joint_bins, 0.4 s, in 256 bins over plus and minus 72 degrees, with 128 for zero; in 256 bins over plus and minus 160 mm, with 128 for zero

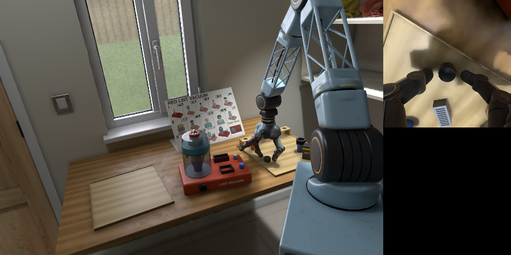R joints 72 37 15 122 -22 24 -24, 336 -468 40, 1 0 -100, 97 -26 1, 46, tips 0 -36 176, 30 125 157, 0 33 178, -30 121 161. Torso joints 506. Base. Camera 119 649 699, 44 -80 -40, -89 -44 -10

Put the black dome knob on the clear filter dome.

127 130 127 128 127 127 128 44 128 131 127 128 127 129 128 122 126 128 127 129 128 128 128 128
